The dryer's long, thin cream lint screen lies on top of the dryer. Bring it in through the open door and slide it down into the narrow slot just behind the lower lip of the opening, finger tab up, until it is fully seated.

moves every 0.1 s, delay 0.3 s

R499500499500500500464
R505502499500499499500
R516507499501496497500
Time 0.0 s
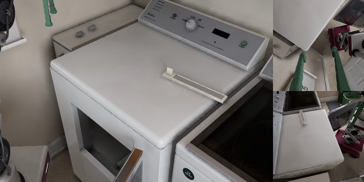C539 R419631522500600499507499400096e397584441

R529512498503494495500
R540515497504492494500
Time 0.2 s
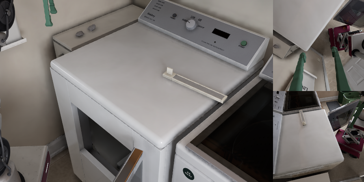C539 R420631522500600500508499400082e397584441

R546517497504490493500
R549519497504489492500
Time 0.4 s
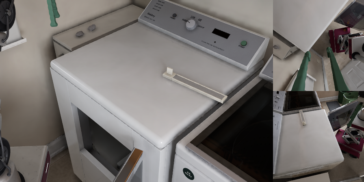C539 R424633522503600501512500401060e398584440

R549519497504490492500
R548518497504490492500
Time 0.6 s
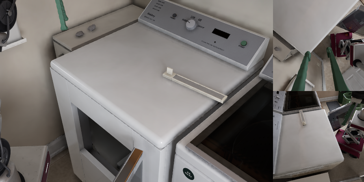C539 R434637521507600504518503402060e400582438

R549518497504490492500
R548518497504490492500
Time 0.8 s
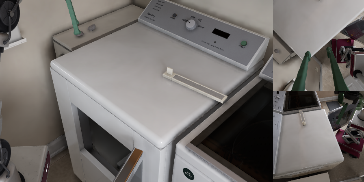C539 R445641521512599508526504404060e403581435

R548518496504490492500
R548518497504490492500
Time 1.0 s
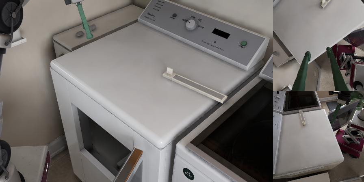C539 R456645521516598512534505406060e405581434

R548518497504490492500
R548518497504490492500
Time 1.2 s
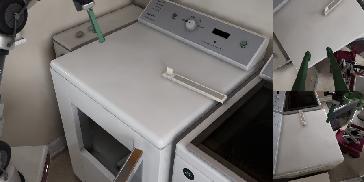C539 R470651520521596517544506410060e410581432

R547519498504490492500
R547519498504490492500
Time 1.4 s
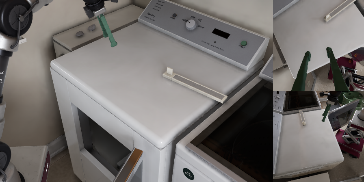C539 R478654520524595521549506413060e412581431

R547520499504490492500
R548521499504490492500
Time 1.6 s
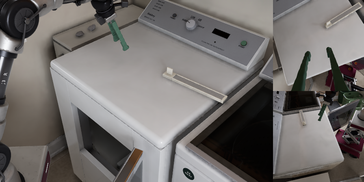C539 R489658519528593525556506417060e416582431

R547521501504490492500
R547522501504491493500
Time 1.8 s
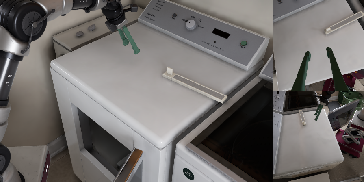C539 R503664519531590531564505423060e424585431

R544523503504492494500
R541525506503493494500
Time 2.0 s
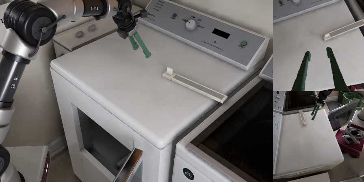C539 R514669519533587536570503429060e431589431

R533524508502494495500
R522521509502497497500
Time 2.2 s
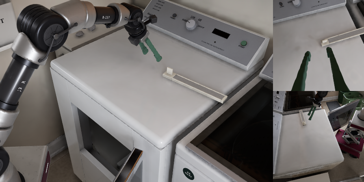C539 R524674520534585541575502433060e439593431

R511514507
R502505504
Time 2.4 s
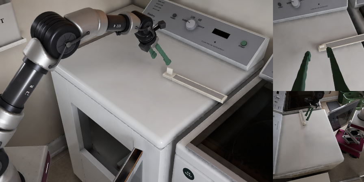C539 R532680521535583543578500437060e445599432

hold
hold
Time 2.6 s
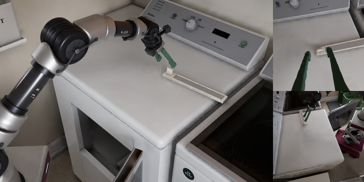C539 R536683523535582545578500437060e448603433

hold
hold
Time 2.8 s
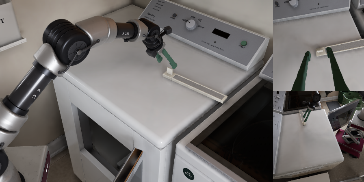C539 R536683523536582545578500437060e449603434

R497499500500499500500
R496498500
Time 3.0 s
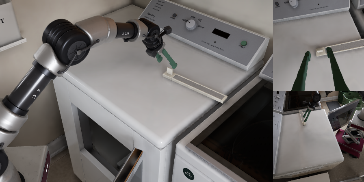C539 R536683523536582545578500437060e448603434

hold
R496499500
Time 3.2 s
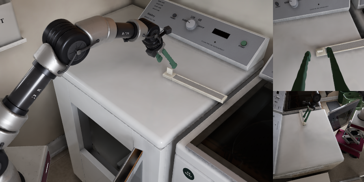C539 R536683523535582545578500438060e449603433

hold
hold
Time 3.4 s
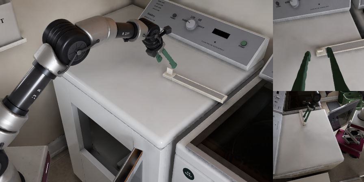C539 R535683523535582545578500438060e448603433

R504507504
R509516508
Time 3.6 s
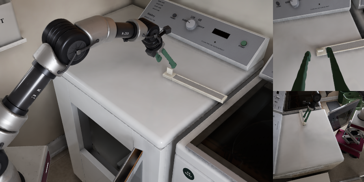C539 R535683523535582545578500438060e448603433

R510522508
R507521506500500499500
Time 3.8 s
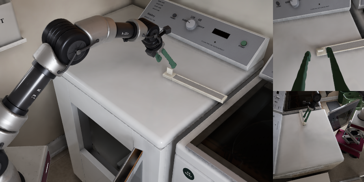C539 R536684524535582545578500438060e449604434

R503518504
R500515502
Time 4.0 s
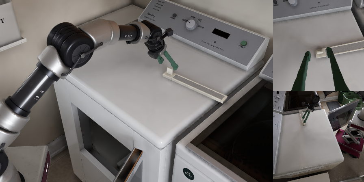C539 R539689526535582545578500438060e452609436

R499508500
R498502499
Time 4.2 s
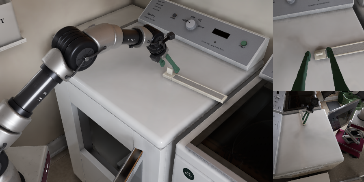C539 R540694527535582545578500438060e453612438

hold
R498499500500500500460
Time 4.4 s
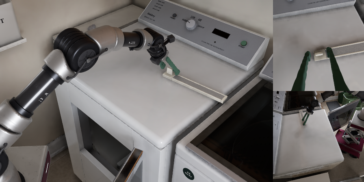C539 R540696527535582545578500438060e454612438

R498499500500500500460
R497499500500500500460
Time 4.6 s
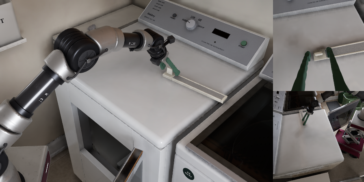C539 R540696527536582545578500438060e454612438

R497500500500500500460
R498499500500500500473
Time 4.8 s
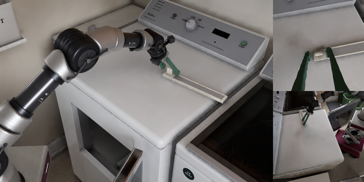C539 R540696527536582545578500438056e454612438

hold
hold
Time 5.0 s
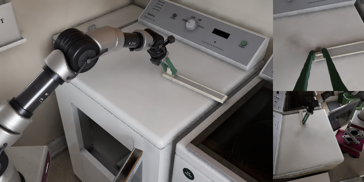C539 R540696527535582545578500438027e454612438

hold
hold
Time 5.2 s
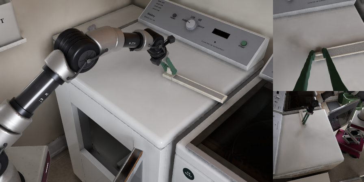C539 R540696527535582545578500438027e454613438

R497500499e517519497
Re521520492
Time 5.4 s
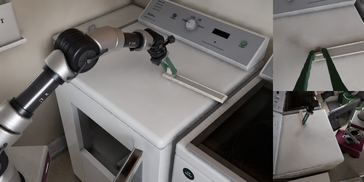C539 R540696527535582545578500438027e454613438

Re523522491
Re523523491
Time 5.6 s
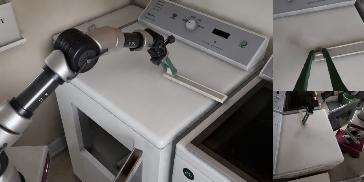C539 R540696528535582545579500438027e455613437

Re522524492
Re522525492
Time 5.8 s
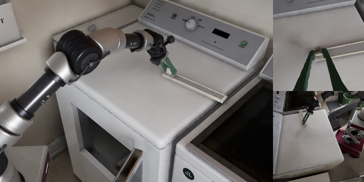C539 R540696527535582545578500438027e457613435

Re523526492
R497498499e521524493
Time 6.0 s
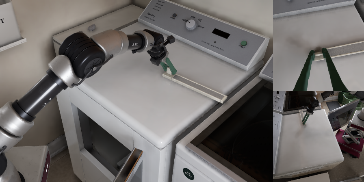C539 R540696527535582545578500438027e459614432

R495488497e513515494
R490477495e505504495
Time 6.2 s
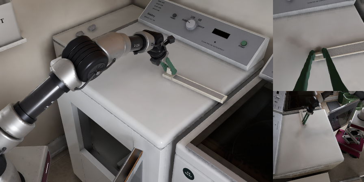C539 R540696527535582545578500438027e462616430

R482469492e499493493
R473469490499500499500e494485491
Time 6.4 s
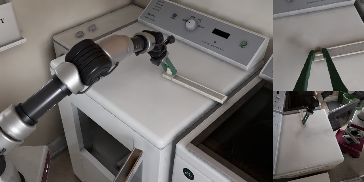C539 R540694527535582545578501438027e463616428

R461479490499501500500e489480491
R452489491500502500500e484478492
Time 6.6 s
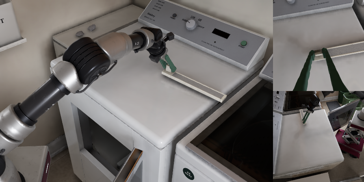C539 R537688525536582545578500438028e461610425

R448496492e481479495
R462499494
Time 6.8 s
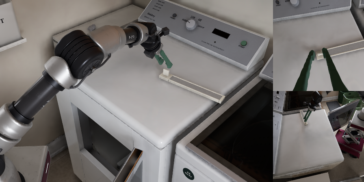C539 R529683522536582545578500437016e455602422

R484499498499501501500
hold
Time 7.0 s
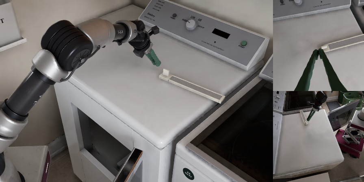C539 R521682521537581545577500436000e452598421

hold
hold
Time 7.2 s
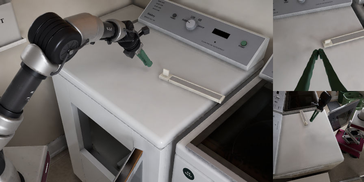C539 R514681520537581545577500436000e446593420

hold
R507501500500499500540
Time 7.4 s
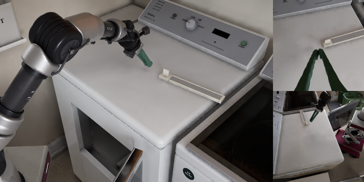C539 R515682520537582544577500436000e445593420

R516502502500498500540
R525503504500497500540
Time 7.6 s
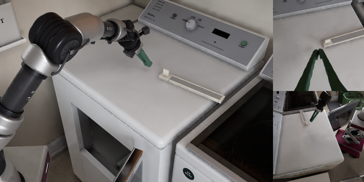C539 R515682520537582544577500436000e446593420

R529504505500497500531
R529506505500497499500
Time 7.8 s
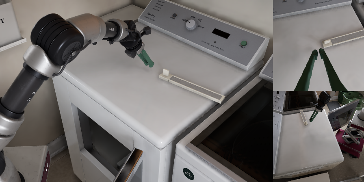C539 R517682520536582544577500436016e447594420

R526508505500497499500
R518511504
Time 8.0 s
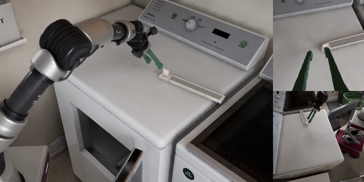C539 R523683521535582545579500438050e451598420

R510514503501499499500
R504514503501499499500
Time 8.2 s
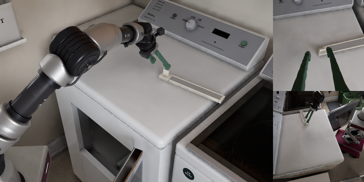C539 R531685523534582546580500440060e458606422

R501515502
R500515502
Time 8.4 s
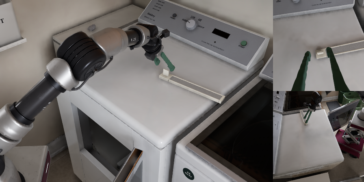C539 R534688523534582546581500441060e460608422

R499513502
R498507501
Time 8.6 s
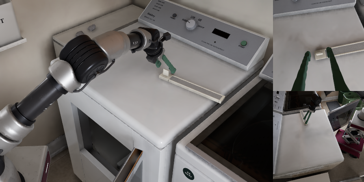C539 R535692524533582547581500441060e462611423

hold
hold
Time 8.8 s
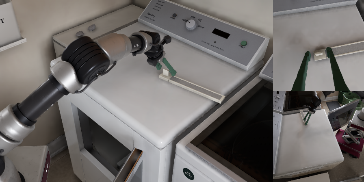C539 R536695524533582547581500441060e462612424

R498498500500500500460
R498499500500500500460
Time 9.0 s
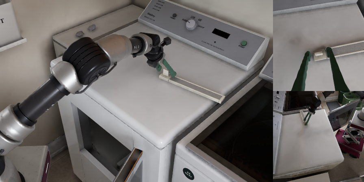C539 R536696525533582547581500441060e463613424

R498499500500500500460
R497499500500500499464
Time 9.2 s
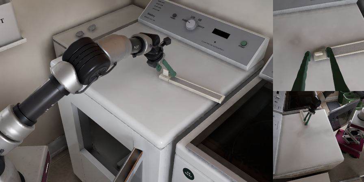C539 R536696524534582547581500441060e463612424

hold
hold
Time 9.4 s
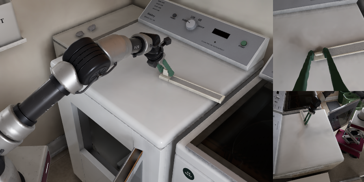C539 R536696524533582547581500441027e463613424

hold
hold
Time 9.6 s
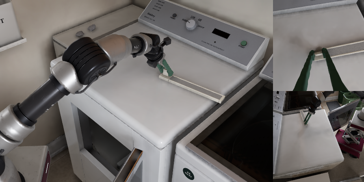C539 R536696525534582547581500441027e463612424

R498499500500500500500
R498498499
